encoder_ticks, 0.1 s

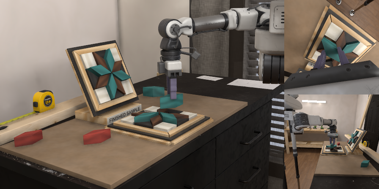R joints 70 106 -83 128 -73 86 13, 608 -26 118, -1 0 -100, -70 71 0, 37. Torso joints 688. Base. Camera -95 1076 460, 58 -77 -25, -80 -59 -4
2846,3249,1106,3501,1217,3030,2200,37,688,0,0,2048

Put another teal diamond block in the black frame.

2842,3241,1083,3509,1193,3017,2205,29,688,0,0,2048
